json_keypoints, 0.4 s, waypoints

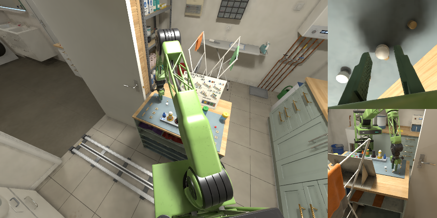R 907 97 875, 0 0 -100, 97 26 0, 38. Base. Head -8 50. Camera 17 184 1758, 64 -9 -77, -14 -99 0
{"arm": {"points": [907.3, 97.5, 994.9, 879.2, 89.9, 874.9, 935.3, 104.9, 874.9]}, "base": [0.0, 0.0, 0.000], "head": [-0.139, 0.872]}

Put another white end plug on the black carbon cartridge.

{"arm": {"points": [906.9, 97.5, 978.8, 879.0, 89.7, 858.8, 935.1, 104.9, 858.9]}, "base": [-0.1, -0.1, 0.000], "head": [-0.136, 0.872]}
